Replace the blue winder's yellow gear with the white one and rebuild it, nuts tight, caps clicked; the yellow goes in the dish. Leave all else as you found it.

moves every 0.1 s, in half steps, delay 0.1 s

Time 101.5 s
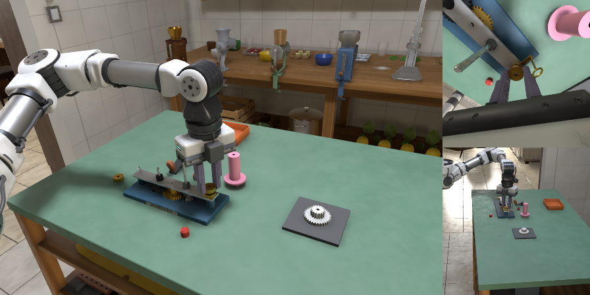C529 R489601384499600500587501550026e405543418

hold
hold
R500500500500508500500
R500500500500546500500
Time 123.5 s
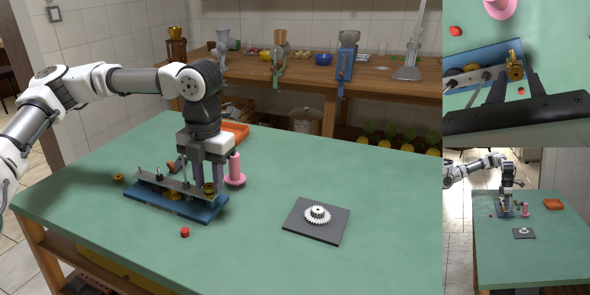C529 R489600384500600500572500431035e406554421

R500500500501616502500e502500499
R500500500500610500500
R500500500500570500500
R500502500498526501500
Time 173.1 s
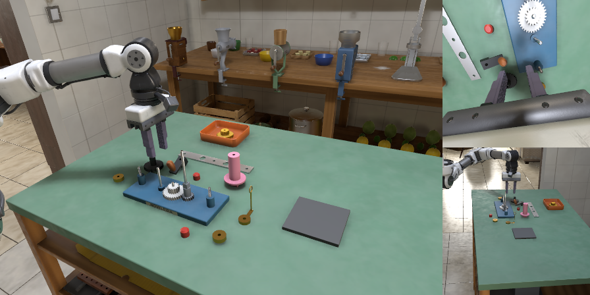C529 R455597422501600500449500414035e365551413

R462540574500498500500
R475542549
R486532526
R495516510
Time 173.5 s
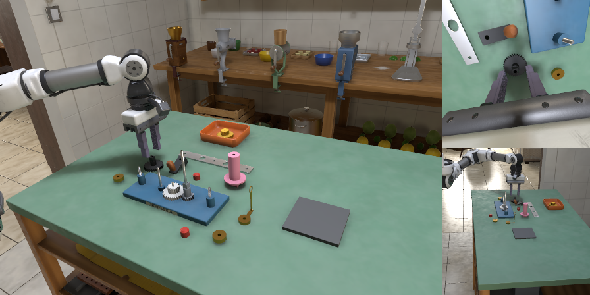C529 R449605434501600499449500414035e360556413

hold
hold
hold
hold
R500514500501500502492
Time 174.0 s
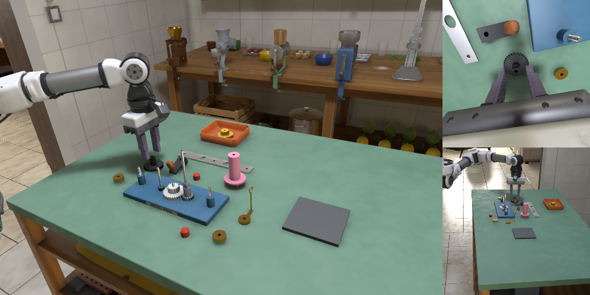C529 R449605434501600500449500414035e360556413

R500530500
R500534500
R500528500
R500516500
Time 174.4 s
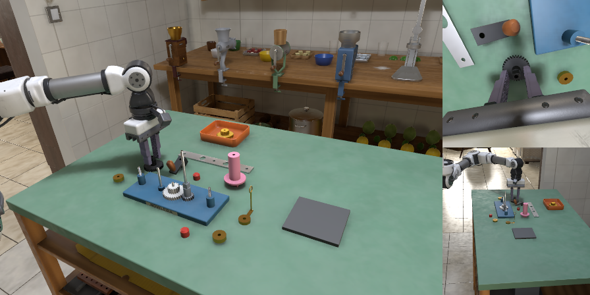C529 R449611434500600500449500414027e361558413

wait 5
R500500500500500500473
hold
hold
hold
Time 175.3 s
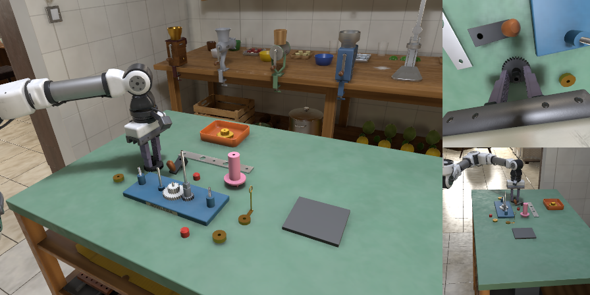C529 R449612434500600500449500414023e360559413

hold
hold
R501486496
R503460490
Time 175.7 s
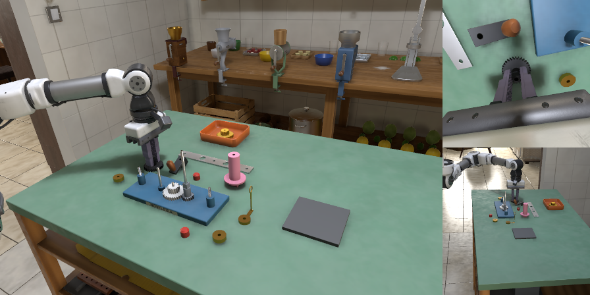C529 R449612434500600500449500414016e360558413

R508436474
R517422452
R525426430500502500500
R528438414
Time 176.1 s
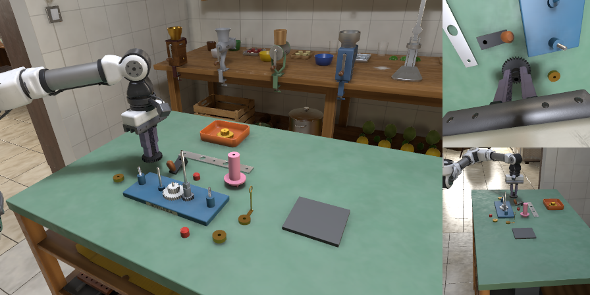C529 R451598427500600500449500414016e363550412

R529448407
R531452405
R527472419499502498500
R519506445
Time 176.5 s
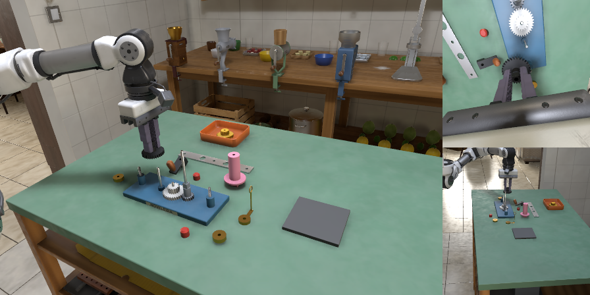C529 R457587407500600501449500414016e368542412

R512524473
R505520490
R501512497
R498508501
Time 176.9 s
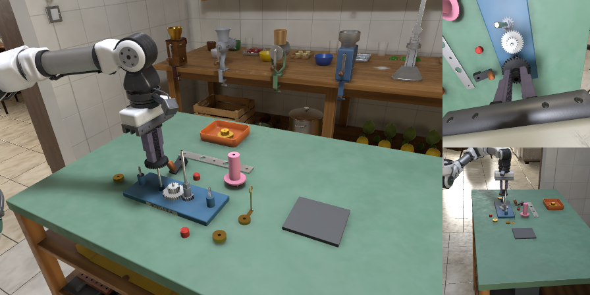C529 R459591402501600500448500415016e369543413

R500506500
R500504500
R500502500
hold
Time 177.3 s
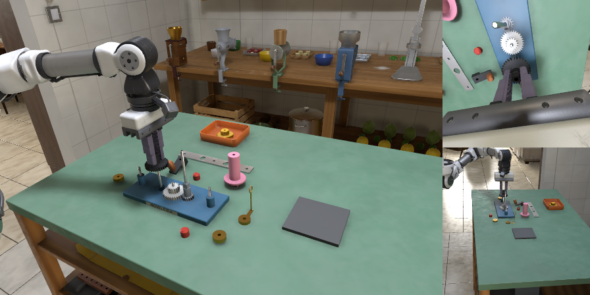C529 R459592402501600500448500415016e369544413

hold
R503500501
hold
R503502501
R500504500
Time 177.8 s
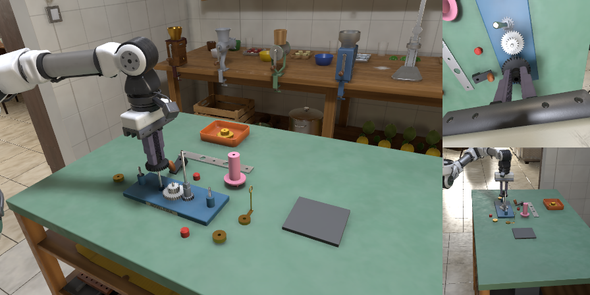C529 R459592402501600500448500415016e369544413

R500512500
R500518500
R500514500
R500506500
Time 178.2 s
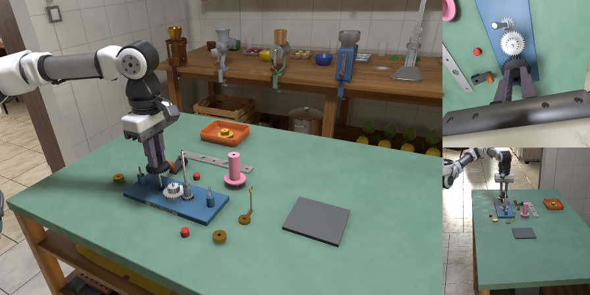C529 R459595402501600500448500415016e369545413

hold
hold
R500520500
R500540500
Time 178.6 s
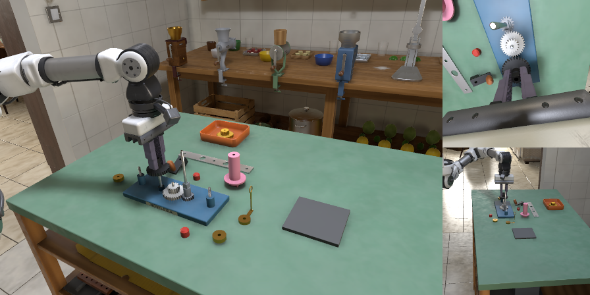C529 R459596402501600500448500415016e369545413

R500544500
R500536500
R500530500
R500524500
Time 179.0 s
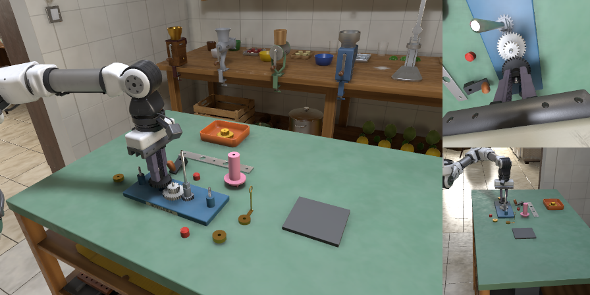C529 R459605402501600500448500415016e369549415

R500514500
hold
R500502500
hold
R500502500501500502528
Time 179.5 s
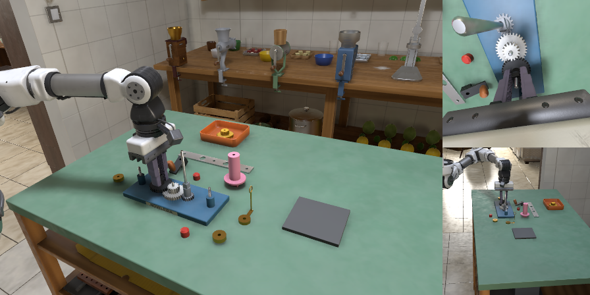C529 R459606402501600500448500415016e369550415

hold
hold
hold
hold
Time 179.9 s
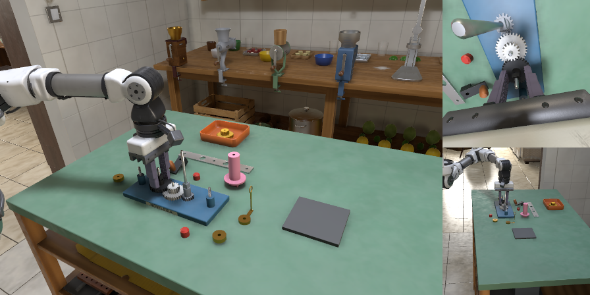C529 R459606402500600500448500415044e369550415

hold
R500496500
R503476501
R506452504
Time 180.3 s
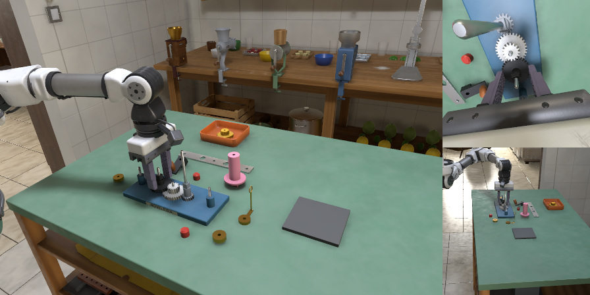C529 R460605402500600500448500415044e370549415

R513428514
R522422526
R540458543
R555502561500498500500
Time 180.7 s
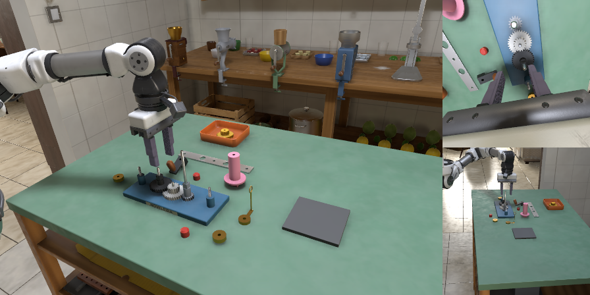C529 R465591407500600500448500415044e374543414

R563528572
R565532571
R565532571
R565534571
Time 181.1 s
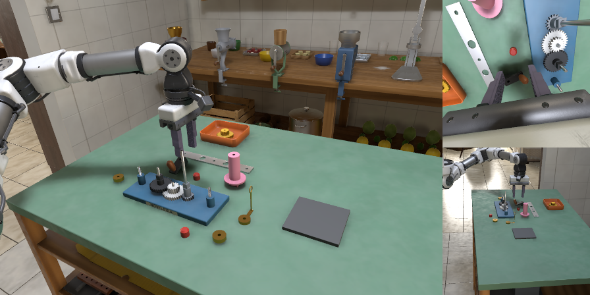C529 R478597422500600500449500414044e388547419

R562540570
R558544563
R541544545
R521542524
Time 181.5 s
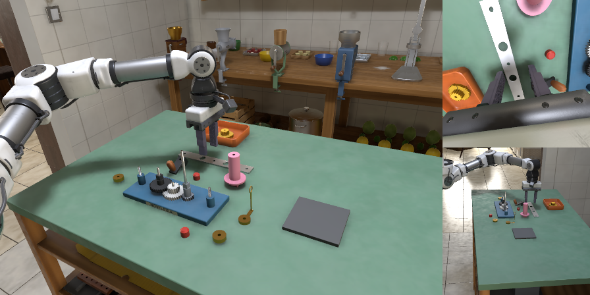C529 R490606435500600500449500414044e400552421

R508528510
hold
R500502500500498500500
hold
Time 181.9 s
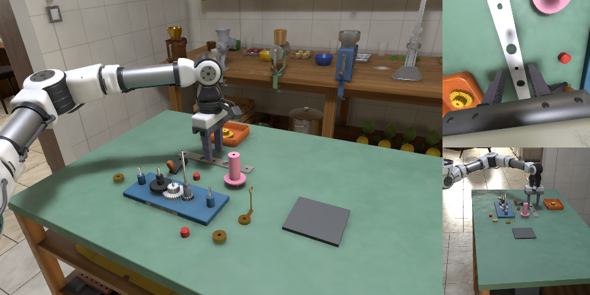C529 R491609436500600500449500414044e401554421

hold
R499512498500500500496
R499524498
R500528500
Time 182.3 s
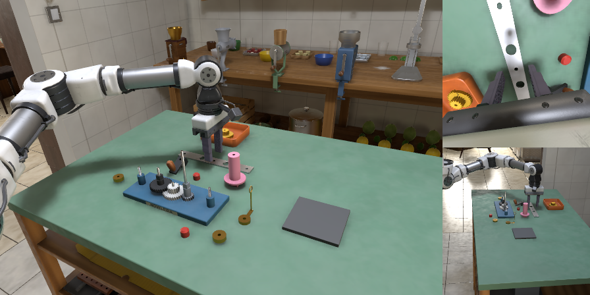C529 R491612436500600500449500414044e401555422

R500522500499502498500
R500512500
R500506500500500500500
hold
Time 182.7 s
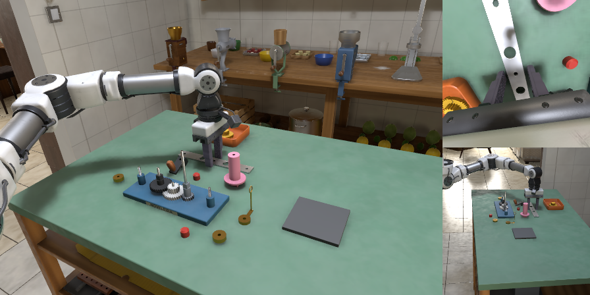C529 R490615436500600500449500414040e400557422

R500500500
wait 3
R500500500500500500460
hold
hold
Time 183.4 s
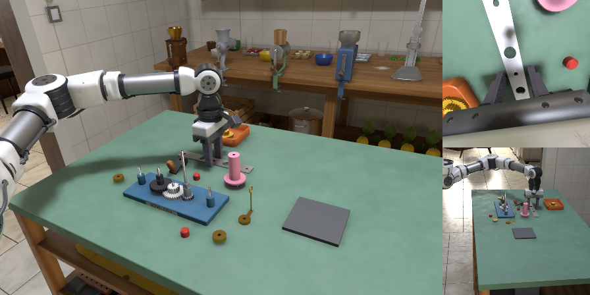C529 R490615436500600500449500414039e400557422

hold
hold
hold
R500496500
R499474496
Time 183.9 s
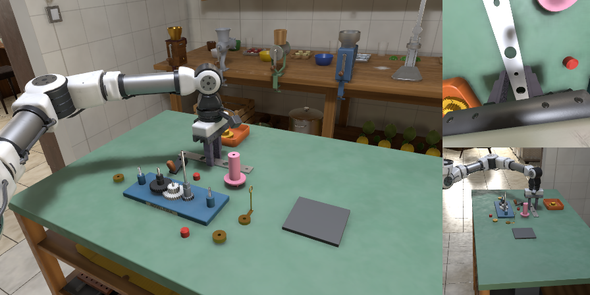C529 R490615436500600500449500414029e400557422

R496446493
R490420484
R484408472
R477408459
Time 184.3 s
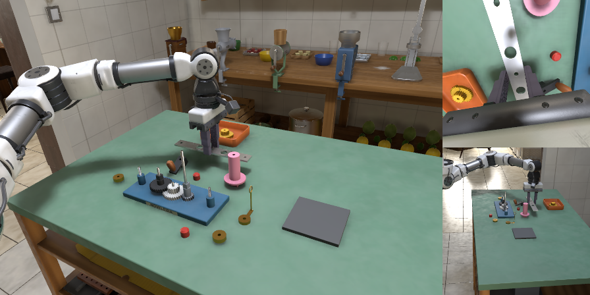C529 R489600432500600500449500414029e398549420

R470414449
R461430435
R455446425
R451456418
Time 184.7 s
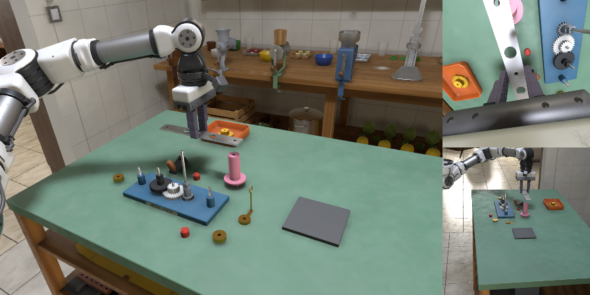C529 R481585419500600501449501414029e390540417

R452458415498502501500
R452458417
R454462421
R465484440500500500500
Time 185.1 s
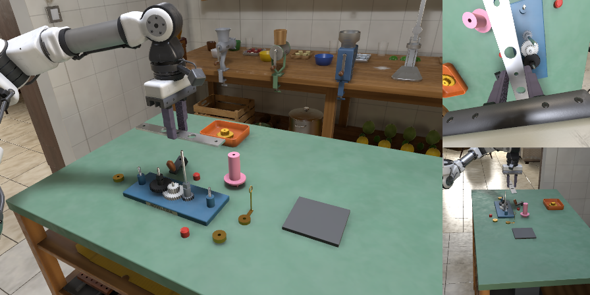C529 R470576402500600500448500414029e381535413

R479510465
R490518484
R499514496
R500508500
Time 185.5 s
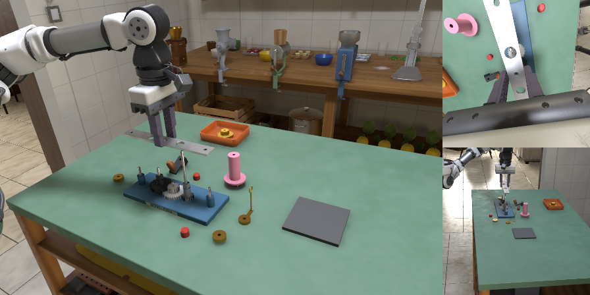C529 R467578397500600500448500414029e379535412

R500506500
R500504500
R500504500
hold
